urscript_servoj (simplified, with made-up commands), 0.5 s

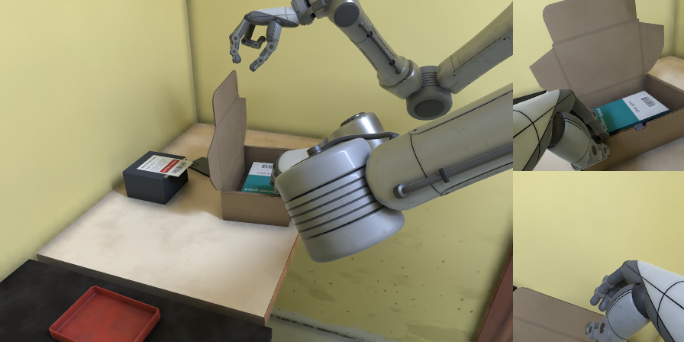R joints 28 25 -14 119 19 -76 38, 694 -198 319, 36 29 -89, 93 0 37, 24, tips 15 31 134, 26 71 135, 7 71 135, -11 43 71. L joints 57 22 -97 102 3 -78 132, 556 -92 72, 17 -32 -93, -98 -19 -11, 1, tips 17 -39 134, 26 -56 135, 7 -56 135, -11 -44 71. Torso joints 930. Base. Camera 378 637 544, 29 -82 -50, -94 -33 -1
right: servoj([0.4957, 0.4295, -0.2406, 2.0752, 0.3232, -1.3336, 0.6639])
right: rq_move(196)
right: set_thumb([0.015, 0.031, 0.134])
right: set_index([0.026, 0.071, 0.135])
right: set_middle([0.007, 0.071, 0.135])
right: set_ring([-0.011, 0.043, 0.071])
left: servoj([0.9869, 0.3773, -1.7004, 1.7882, 0.0482, -1.3575, 2.2993])
left: rq_move(253)
left: set_thumb([0.017, -0.039, 0.134])
left: set_index([0.026, -0.056, 0.135])
left: set_middle([0.007, -0.056, 0.135])
left: set_ring([-0.011, -0.044, 0.071])
set_torso([0.930])
set_base([0.000, 0.000, 0.0000])

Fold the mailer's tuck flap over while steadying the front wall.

right: servoj([0.4958, 0.4295, -0.2411, 2.0744, 0.3223, -1.3323, 0.6633])
right: rq_move(195)
right: set_thumb([0.015, 0.030, 0.134])
right: set_index([0.025, 0.070, 0.136])
right: set_ring([-0.011, 0.043, 0.072])
left: servoj([1.0019, 0.4221, -1.7136, 1.7935, 0.0379, -1.2451, 2.2477])
left: rq_move(255)
left: set_thumb([0.020, -0.069, 0.122])
left: set_index([0.022, -0.042, 0.129])
left: set_middle([0.006, -0.045, 0.128])
left: set_ring([-0.011, -0.044, 0.066])
set_base([0.000, 0.000, -0.0001])
